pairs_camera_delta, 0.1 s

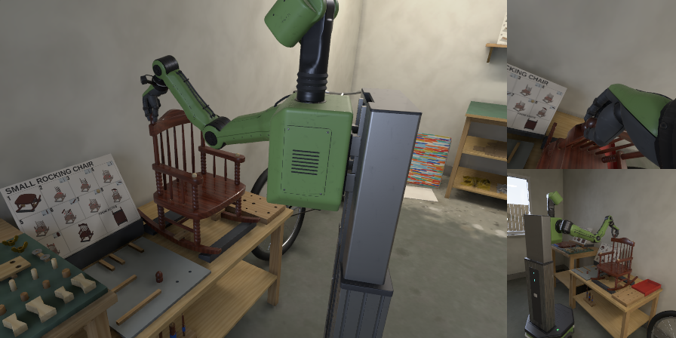R -380 -194 1306, -3 92 39, -65 -32 69, 11, tips 13 31 124, 24 56 125, 5 59 126, -10 43 56. Base. Camera 838, 3 -92 -39

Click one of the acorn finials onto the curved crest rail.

position x=+1 y=-4 z=-2 rotation rx=-0.1 ry=-0.1 rz=-0.1 grip=-11 thumb thumb_x=+7 thumb_y=+37 thumb_z=-17 index index_x=-4 index_y=-17 index_z=-8 middle middle_x=+0 middle_y=-20 middle_z=-11 ring ring_x=+0 ring_y=-1 ring_z=+1 | base forward=+0 left=+0 turn_left=+0.0
